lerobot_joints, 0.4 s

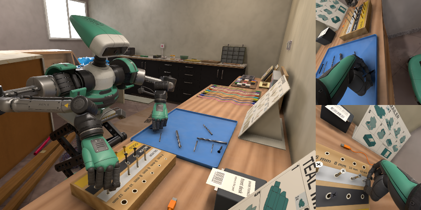R joints 135 85 -116 109 59 -67 50, 562 -447 58, 4 -12 -99, 94 -35 8, 0, tips 18 36 106, 20 53 108, 7 45 65, -10 42 58, -22 41 53. L joints 86 44 -72 122 76 -72 16, 431 20 0, -13 9 -99, -49 86 15, 0, tips 18 -38 105, 19 -55 106, 7 -43 72, -10 -40 64, -22 -39 58. Torso joints 136. Base. Camera 862 -737 426, -46 83 -32, 87 49 4
{"right_j1.pos": 134.8, "right_j2.pos": 84.7, "right_j3.pos": -116.2, "right_j4.pos": 109.3, "right_j5.pos": 59.1, "right_j6.pos": -66.6, "right_j7.pos": 49.5, "right_grip.pos": 0, "right_thumb_x.pos": 17.6, "right_thumb_y.pos": 36.3, "right_thumb_z.pos": 105.9, "right_index_x.pos": 19.5, "right_index_y.pos": 52.9, "right_index_z.pos": 107.5, "right_middle_x.pos": 6.8, "right_middle_y.pos": 44.8, "right_middle_z.pos": 64.5, "right_ring_x.pos": -10.0, "right_ring_y.pos": 41.9, "right_ring_z.pos": 57.9, "right_little_x.pos": -21.8, "right_little_y.pos": 41.2, "right_little_z.pos": 52.6, "left_j1.pos": 86.1, "left_j2.pos": 44.1, "left_j3.pos": -71.9, "left_j4.pos": 122.3, "left_j5.pos": 76.1, "left_j6.pos": -72.2, "left_j7.pos": 16.4, "left_grip.pos": 0, "left_thumb_x.pos": 17.7, "left_thumb_y.pos": -37.7, "left_thumb_z.pos": 105.2, "left_index_x.pos": 18.9, "left_index_y.pos": -54.9, "left_index_z.pos": 106.4, "left_middle_x.pos": 6.5, "left_middle_y.pos": -43.5, "left_middle_z.pos": 72.0, "left_ring_x.pos": -9.9, "left_ring_y.pos": -40.2, "left_ring_z.pos": 63.9, "left_little_x.pos": -21.5, "left_little_y.pos": -39.5, "left_little_z.pos": 57.6, "t1.pos": 135.8, "forward.pos": 0.0, "left.pos": 0.0, "turn_left.pos": 0.0}

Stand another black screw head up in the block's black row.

{"right_j1.pos": 134.9, "right_j2.pos": 84.7, "right_j3.pos": -116.1, "right_j4.pos": 109.3, "right_j5.pos": 59.1, "right_j6.pos": -66.6, "right_j7.pos": 49.5, "right_grip.pos": 0, "right_thumb_x.pos": 17.6, "right_thumb_y.pos": 35.3, "right_thumb_z.pos": 105.9, "right_index_x.pos": 19.4, "right_index_y.pos": 54.5, "right_index_z.pos": 107.6, "right_middle_x.pos": 6.8, "right_middle_y.pos": 44.7, "right_middle_z.pos": 65.0, "right_ring_x.pos": -10.0, "right_ring_y.pos": 42.0, "right_ring_z.pos": 58.3, "right_little_x.pos": -21.5, "right_little_y.pos": 41.2, "right_little_z.pos": 53.0, "left_j1.pos": 87.0, "left_j2.pos": 43.9, "left_j3.pos": -71.3, "left_j4.pos": 122.2, "left_j5.pos": 77.4, "left_j6.pos": -73.6, "left_j7.pos": 16.5, "left_grip.pos": 0, "left_thumb_x.pos": 17.7, "left_thumb_y.pos": -38.7, "left_thumb_z.pos": 104.7, "left_index_x.pos": 18.8, "left_index_y.pos": -52.1, "left_index_z.pos": 105.8, "left_middle_x.pos": 6.6, "left_middle_y.pos": -43.5, "left_middle_z.pos": 67.3, "left_ring_x.pos": -9.9, "left_ring_y.pos": -40.1, "left_ring_z.pos": 59.7, "left_little_x.pos": -20.7, "left_little_y.pos": -40.0, "left_little_z.pos": 54.9, "t1.pos": 135.6, "forward.pos": 0.0, "left.pos": 0.0, "turn_left.pos": 0.0}
